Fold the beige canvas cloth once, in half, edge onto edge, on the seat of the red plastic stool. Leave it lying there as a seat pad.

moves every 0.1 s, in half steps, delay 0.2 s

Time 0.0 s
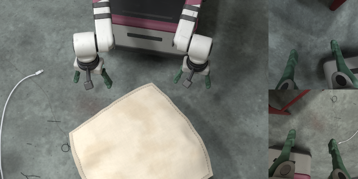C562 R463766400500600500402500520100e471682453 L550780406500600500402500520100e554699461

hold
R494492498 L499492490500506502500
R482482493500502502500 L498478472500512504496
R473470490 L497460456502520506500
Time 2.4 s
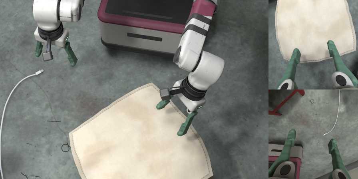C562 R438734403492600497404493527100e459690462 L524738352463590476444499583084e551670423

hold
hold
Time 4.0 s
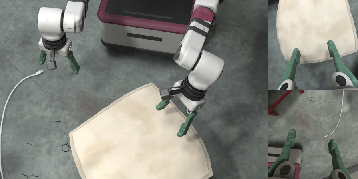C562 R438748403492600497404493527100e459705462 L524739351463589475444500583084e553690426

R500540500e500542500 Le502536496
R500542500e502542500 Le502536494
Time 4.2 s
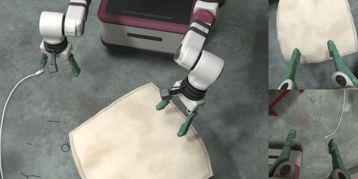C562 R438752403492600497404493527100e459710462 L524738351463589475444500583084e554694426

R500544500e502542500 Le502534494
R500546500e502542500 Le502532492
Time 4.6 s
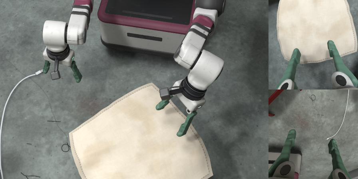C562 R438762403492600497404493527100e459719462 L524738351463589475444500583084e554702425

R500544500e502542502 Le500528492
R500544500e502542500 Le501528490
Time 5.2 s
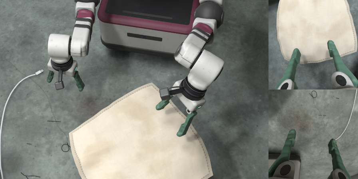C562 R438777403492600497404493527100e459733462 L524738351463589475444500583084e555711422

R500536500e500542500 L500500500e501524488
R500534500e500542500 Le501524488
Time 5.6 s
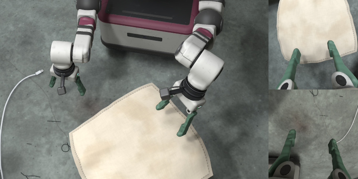C562 R438785403492600497404493527100e459742462 L524738351463589475444500583084e555717419

R500524500e500526500 Le500512494
R500522500e500522500 Le500510494
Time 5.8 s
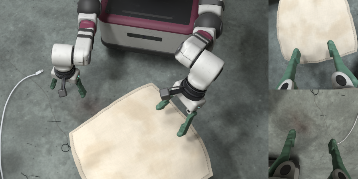C562 R438788403492600497404493527100e459744462 L524738351463589475444500583084e555718419

R500520500e500520500 L500502500e500510496
R500516500e500516500 Le500508496
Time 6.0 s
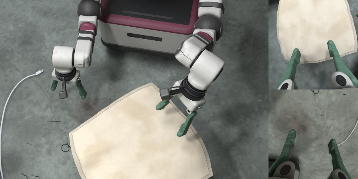C562 R438790403492600497404493527100e459747462 L524738351463589475444500583084e555719418

R500512500e500512500
R500508500e500508500
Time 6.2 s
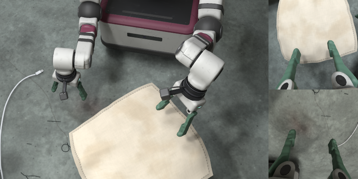C562 R438793403492600497404493527100e459749462 L524739351463589475444500583084e555721417

R500506500
hold
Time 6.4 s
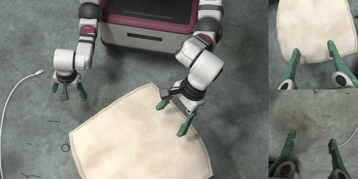C562 R438794403492600497404493527100e459751462 L524738351463589475444500583084e555721417

hold
hold
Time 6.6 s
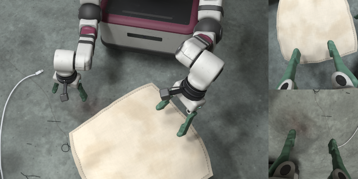C562 R438794403492600497404493527100e459751462 L524738351463589475444500583084e555721417

L497508490498506504500
L491516479496514508500
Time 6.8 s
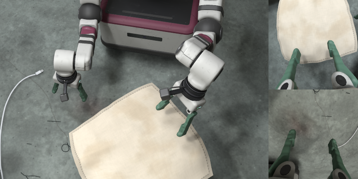C562 R438794403492600497404493527100e459751462 L524738351463589475444500583084e555721417

L486524471493522512500
L484530465493526514500
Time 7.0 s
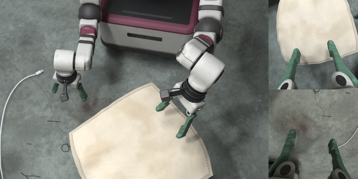C562 R438795403492600497404493527100e459751462 L523740349459588476448500586084e556720416

L486534467493524514500
L490536473493520512500
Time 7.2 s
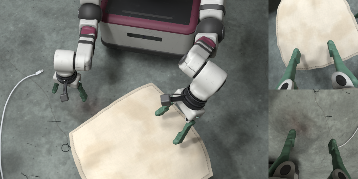C562 R438795403492600497404493527100e459751462 L521744345453585478457499590084e557717415

L493530482494514508500
L495518488496506504500
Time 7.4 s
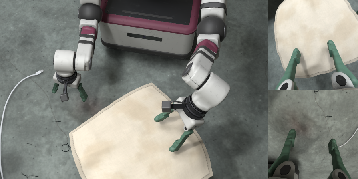C562 R438795403492600497404493527100e459751462 L521747343448583480463499593084e557716414

L496508494498502502500
hold
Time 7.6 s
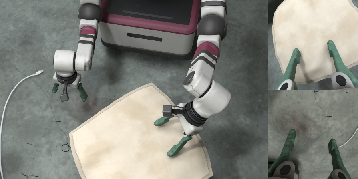C562 R438795403492600497404493527100e459751462 L520750341445582481467500594084e556713413

hold
hold
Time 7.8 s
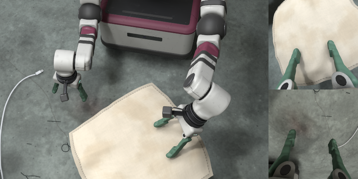C562 R438795403492600497404493527100e459751462 L520750341445581481468500595084e556712413

L500508500
L500518500500502500500
L500522500
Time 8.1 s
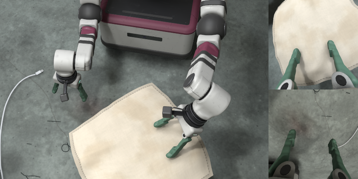C562 R438795403492600497404493527100e459751462 L520750341445581481467500595084e556712413

L502520500
L502518500
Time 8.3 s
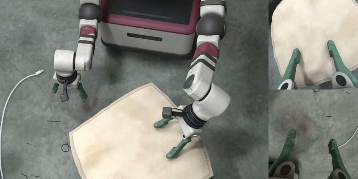C562 R438794403492600497404493527100e459751462 L519752341445581481468500595085e556711413

L502516500
hold
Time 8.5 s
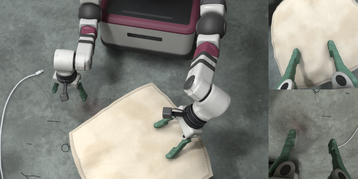C562 R438794403492600497404493527100e459751462 L519752341444581481468500595085e556711413

hold
L500516502500498498500
L500516508502490496500
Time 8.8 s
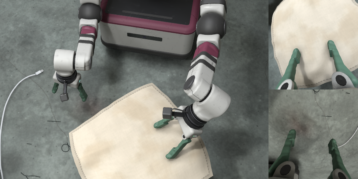C562 R438794403492600497404493527100e459751462 L519752341444581481468500595085e556711412

L497514514502482494500
L495514520502474494500
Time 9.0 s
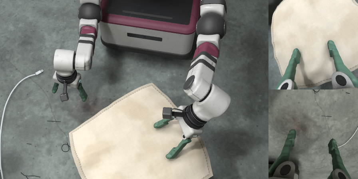C562 R438794403492600497404493527100e459751462 L520752341445581481468500595085e556711413

L493516524504468494500
L492514526504466494500
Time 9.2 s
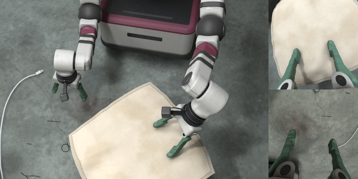C562 R438794403492600497404493527100e459751462 L519752342448582477460500591084e556720416

L490514525504466492500
L489514523504464492500
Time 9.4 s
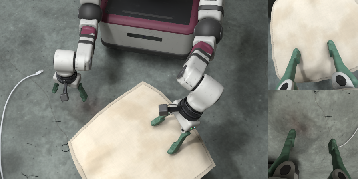C562 R438794403492600497404493527100e459751462 L519752345453584472449500586084e554726419

L487514521506464494500
L487514521506464494500
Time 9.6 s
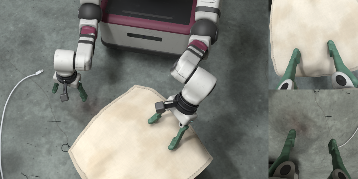C562 R438794403492600497404493527100e459751462 L518752347459585467438500578084e551729422

L485514521506464494500
L483514521506466494500
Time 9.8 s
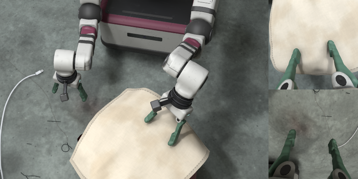C562 R438794403492600497404493527100e459751462 L516752349465586464428500570084e547731424

L483514519506466494500
L483514517508464494500
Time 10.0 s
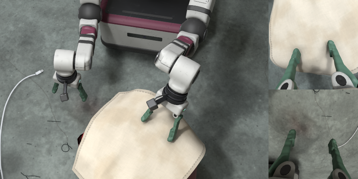C562 R438794403492600497404493527100e459751462 L515752351471587461420500560084e543732426

L481514517508464494500
L479514515508464496500
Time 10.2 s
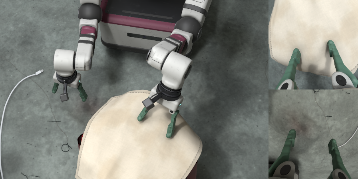C562 R438794403492600497404493527100e459751462 L513752353476588460415500552084e541732427

L479514513508464496500
L477514513508464496500
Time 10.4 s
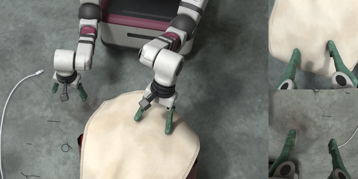C562 R438794403492600497404493527100e459751462 L511752354482590459408500540084e537731429

L475514513508466498500
L477514511508466498500
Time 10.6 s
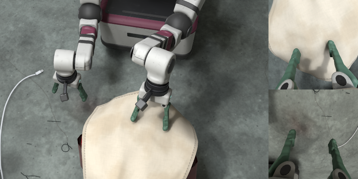C562 R438794403492600497404493527100e459751462 L509752356490591460403500524084e532728430

L477514509508464498500
L476512505508464498500
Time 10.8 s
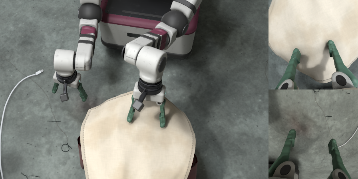C562 R438794403492600497404493527100e459751462 L507752357494592460401500515084e530727430

L474514504508464498500
L476514503508464500500
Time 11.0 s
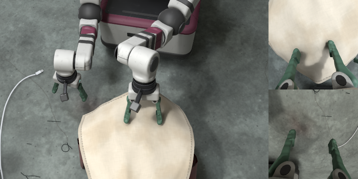C562 R438794403492600497404493527100e459751462 L504752358501593463400500499084e526721429

L478514503508466500500
L482514501506474500500
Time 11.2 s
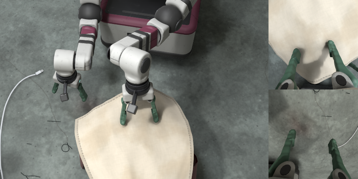C562 R438794403492600497404493527100e459751462 L501752358504593465401500489084e525719429

L488514501506482500500
L494512502504488500500
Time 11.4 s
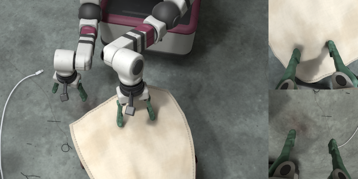C562 R438794403492600497404493527100e459751462 L498752358509594468403500474084e522710427

hold
hold
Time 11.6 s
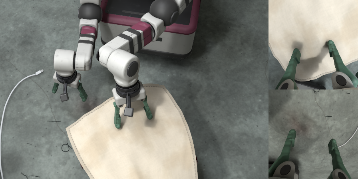C562 R438794403492600497404493527100e459751462 L497752358510595470405500470084e521708427

hold
L500484500
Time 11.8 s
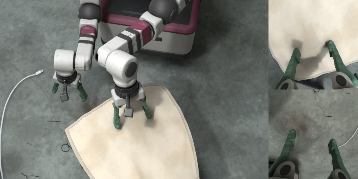C562 R438794403492600497404493527100e459751462 L497752358510595470405500468084e521707427

L506466500502504498496
L524444493498516492500
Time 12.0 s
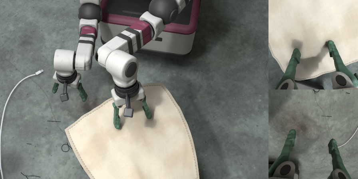C562 R438794403492600497404493527100e459751462 L497752358510595471405500468084e521707427

L543436489497528488494
L557444485495540486500
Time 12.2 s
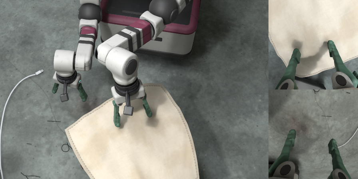C562 R438795403492600497404493527100e459751462 L499745357511595470404503473084e522706426

L565460486493550484500
L565474492493554486495
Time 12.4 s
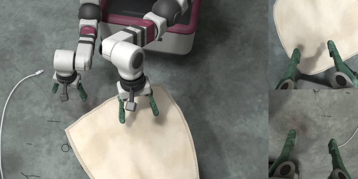C562 R438795403492600497404493527100e459751462 L503740356511594467402506483083e523708425

L560480496491556485493
L554488499489556485500
